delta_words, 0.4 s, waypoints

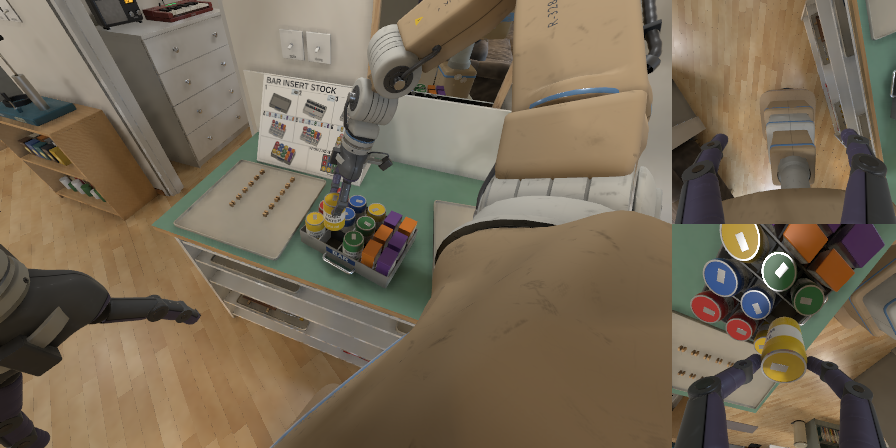R -3 424 450, -28 96 -2, 7 0 -100, 47, tips 0 -33 146, 0 31 146. L -218 299 69, 0 100 0, 64 0 77, 126, tips 0 75 146, 0 -74 147. Base. Head -50 48. Camera 609, 0 75 67, 100 0 0

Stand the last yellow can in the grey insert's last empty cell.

R left 2 down 41 away 1 ccw 1 tipright 1 close 15t500512497i500482496 L right 0 B500500500
